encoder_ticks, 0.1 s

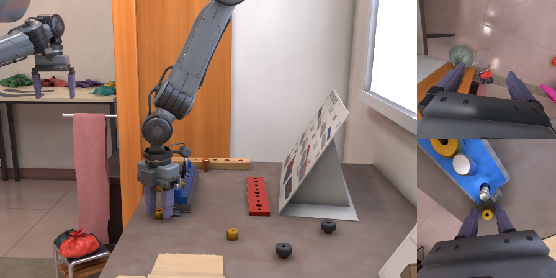R joints 18 83 -106 115 -3 -31 -50, 60 -415 20, 0 0 -100, -59 -81 0, 40. L joints 26 -13 -43 86 21 -115 24, 457 -76 249, 0 0 -100, 0 100 0, 94. Torso joints 561. Base. Camera -973 -479 466, 97 -5 -25, -5 -100 0
2253,2991,848,3355,2015,1691,1477,40,2346,1902,1561,3024,2291,739,2322,94,561,0,0,2048

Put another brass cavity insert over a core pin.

2253,2991,848,3355,2014,1691,1477,1,2346,1902,1561,3025,2291,739,2322,94,561,0,0,2048
